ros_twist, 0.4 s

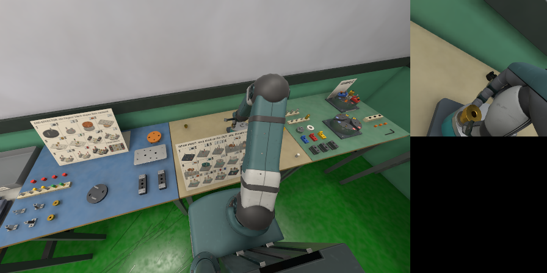R 613 -172 97, 0 0 -100, 94 -33 0, 12, tips 13 28 124, 16 64 125, 7 45 69. Base. Camera 13 158 818, 59 -12 -80, -20 -98 0

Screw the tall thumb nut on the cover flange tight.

twist: {linear: {x: 0.000, y: 0.000, z: 0.000}, angular: {x: 0.00, y: 0.00, z: 0.00}}
gripper: {position: 0.019}
thumb: {thumb_x: -0.013, thumb_y: -0.043, thumb_z: 0.008}
index: {index_x: 0.002, index_y: 0.042, index_z: 0.008}
middle: {middle_x: 0.000, middle_y: 0.000, middle_z: 0.000}
cmd_vel: {linear: {x: 0.000, y: 0.000}, angular: {z: 0.000}}
